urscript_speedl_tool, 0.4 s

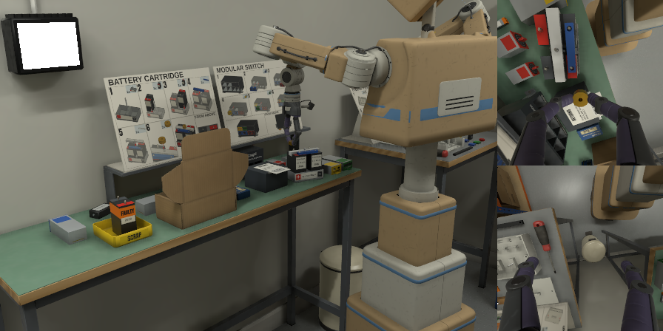R 703 425 2074, 0 100 0, -85 0 -52, 126, tips 0 -74 146, 0 74 147. L 149 437 1786, 0 100 0, 38 0 -92, 18, tips 0 18 145, 0 -17 146. Base. Camera 602, -1 28 96, 100 2 0

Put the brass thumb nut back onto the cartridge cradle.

speedl(in_tool([0.000, -0.002, 0.001, 0.00, 0.00, 0.00]), a=5) # right
rq_move(0) # right
set_thumb([0.000, 0.000, 0.000]) # right
set_index([0.000, 0.000, 0.000]) # right
speedl(in_tool([0.163, -0.086, 0.011, -0.01, 0.01, -0.06]), a=5) # left
rq_move(247) # left
set_thumb([0.000, 0.000, 0.000]) # left
set_index([0.000, 0.000, 0.000]) # left
set_base([0.000, 0.000, 0.000])
